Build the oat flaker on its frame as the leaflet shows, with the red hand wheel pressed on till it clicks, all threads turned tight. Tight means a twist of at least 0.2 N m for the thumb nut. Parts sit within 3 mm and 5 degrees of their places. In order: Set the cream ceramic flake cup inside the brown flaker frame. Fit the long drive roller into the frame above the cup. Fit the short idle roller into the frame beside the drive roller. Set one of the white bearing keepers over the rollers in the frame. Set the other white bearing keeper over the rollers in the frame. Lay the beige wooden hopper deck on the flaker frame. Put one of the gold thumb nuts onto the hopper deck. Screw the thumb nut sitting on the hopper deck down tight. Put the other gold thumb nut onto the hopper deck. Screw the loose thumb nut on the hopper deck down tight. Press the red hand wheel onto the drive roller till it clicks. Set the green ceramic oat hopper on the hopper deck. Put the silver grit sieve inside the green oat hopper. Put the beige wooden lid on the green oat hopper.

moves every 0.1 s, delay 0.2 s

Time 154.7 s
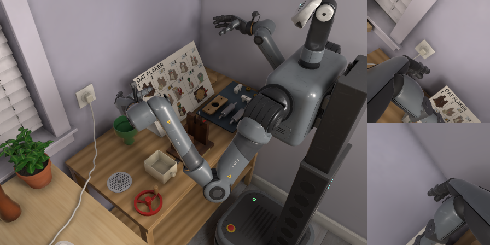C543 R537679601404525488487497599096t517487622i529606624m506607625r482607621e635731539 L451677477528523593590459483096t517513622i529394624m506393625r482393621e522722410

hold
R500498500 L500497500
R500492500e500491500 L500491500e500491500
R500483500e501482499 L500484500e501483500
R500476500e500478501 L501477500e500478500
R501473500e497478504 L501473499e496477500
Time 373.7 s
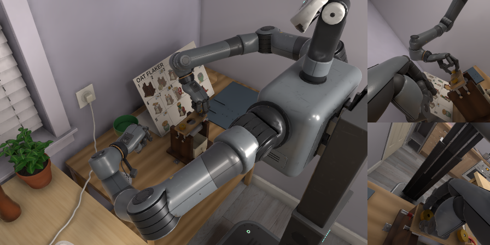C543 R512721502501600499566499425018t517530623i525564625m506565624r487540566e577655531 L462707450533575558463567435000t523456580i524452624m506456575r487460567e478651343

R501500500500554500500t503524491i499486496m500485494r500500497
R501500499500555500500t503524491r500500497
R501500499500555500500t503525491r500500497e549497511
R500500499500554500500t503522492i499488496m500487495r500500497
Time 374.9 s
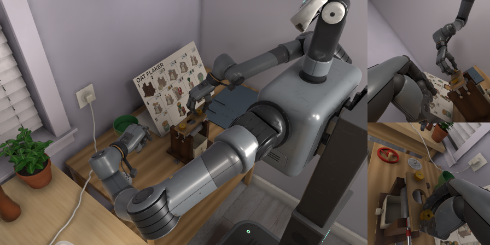C543 R513721501502600499400502492019t517529623i525565625m506564625r487542557e621668533 L462707450533575558463567435000t523456580i524452624m506456575r487460567e478651343

R499501500501556500500t502523492
R499501500501556500500t502522493i499488496m500488495e463534476
R500501500501547499500t502521494i499489497m500489496
R500501500501525499500t503519494i499491497m500490496 L500500501
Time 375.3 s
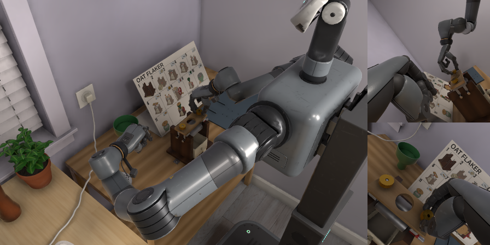C543 R512721501501600498427502569018t516529623i525563624m506564624r486543557e612686523 L462707449533575558463567435000t523456580i524452624m506456575r487460567e478651343

R501500500501508499500t503516495i499492498m500491497
Rt503513496i500494498m500493497r500500499
R500501500t502508498i500496499m500495498
L500500499
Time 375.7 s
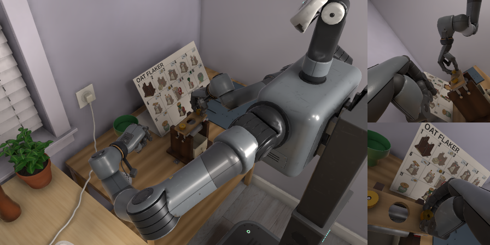C543 R512721501501600499445501583018t517529623i525564625m506564625r486543557e607689519 L462707450533575558463567435000t523456580i524452624m506456575r487460567e478651343

Rt501509498
Rt501506499i500497499m500497499
Rt500501500i500499500m500499500
Rt500499500i500501500m500501500
Rt500499500i500502500m500501500
Rt500498500i500502500m500502500
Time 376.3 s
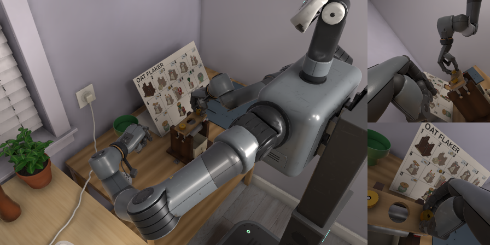C543 R512721501502600499444501583023t517527624i525566625m506566625r486542556e606689519 L462707449533575558463567435000t523456580i524452624m506456575r487460567e478651343

Rt500498500i500503500m500503500
Rt500496500i500504500m500504500
Rt500497500m500504500r500500501
Rr500499505
Ri500501500
Rr500499505
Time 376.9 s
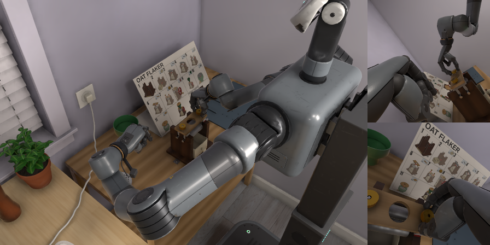C543 R512721501502600499444501583030t517523624i526570625m506570625r486542557e606689519 L462707449533575558463567435000t523456580i524452624m506456575r487460567e478651343

Rr500499505
R501500500500491500500r500499505e507492508
R501500500500470500500
R502500501500453500500r500500502 L501499501
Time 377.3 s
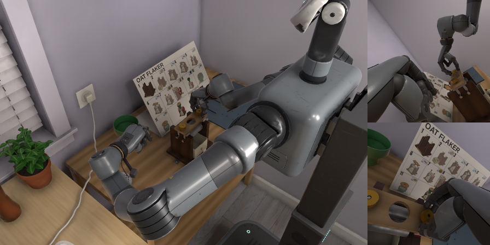C543 R512721501502600499443502582031t517523624i526570625m506571625r487541564e607688520 L462707449533575558463567435000t523456580i524452624m506456575r487460567e478651343

R503500501499446500500e534461526
R502499501499445500500
R501499501499445501500
R500499500499447501500
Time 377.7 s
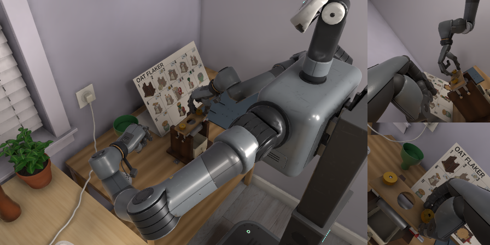C543 R513722501503600500404503527031t517523624i526570625m506571625r487540566e620673531 L462707450533575558463567435000t523456580i524452624m506456575r487460567e478651343

R499499501499450501500 L499501499
R500499502499453500500
R500499502499453500500
R499499501499453500500
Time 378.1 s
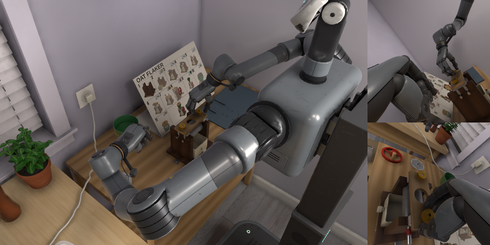C543 R513722501501600501412502452031t517523624i526570625m506571625r487540566e616656538 L462707450533575558463567435000t523456580i524452624m506456575r487460567e478651343

R499498500499450500500
R499498500499447500500
R499498500499445500500
R499499500499444499500t500501500i500499500m500499500
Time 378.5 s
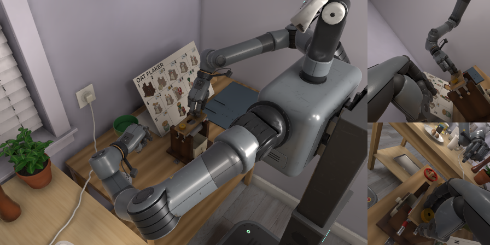C543 R513721502500600500466500406031t517523624i526570625m506571625r487540566e601656538 L462707450533575558463567435000t523456580i524452624m506456575r487460567e478651343

R499500500500444499500t500505500i500495500m500494500
R499500500500445499500e453495483
R500499500500459499500t500505500i500495500m500495500
R501499500501481499500t501500500i500499500m500499500
